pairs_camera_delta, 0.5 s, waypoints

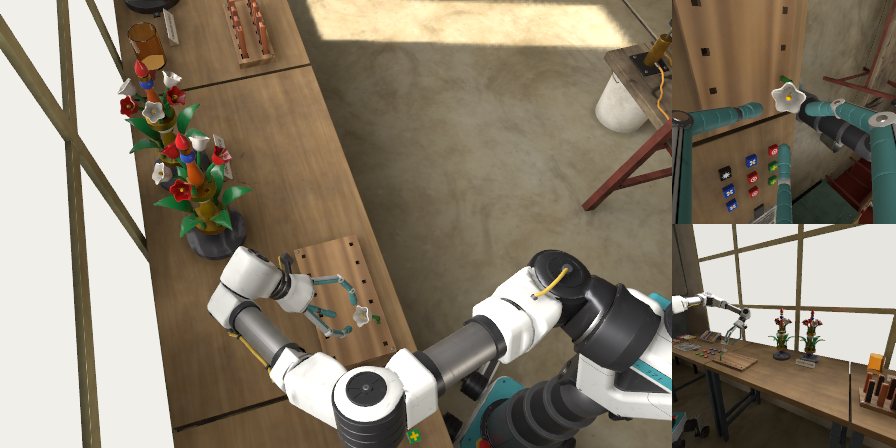R 18 202 1191, 62 39 68, 76 -9 -64, 54, tips 0 -33 199, 29 17 199, -29 17 200. Base. Camera 1289, 1 -49 -87

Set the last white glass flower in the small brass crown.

position x=+48 y=+13 z=+56 rotation rx=+8.6 ry=+5.8 rz=-0.2 index index_x=+0 index_y=+0 index_z=+0 middle middle_x=+0 middle_y=+0 middle_z=+0 | base forward=+0 left=+0 turn_left=+0.0
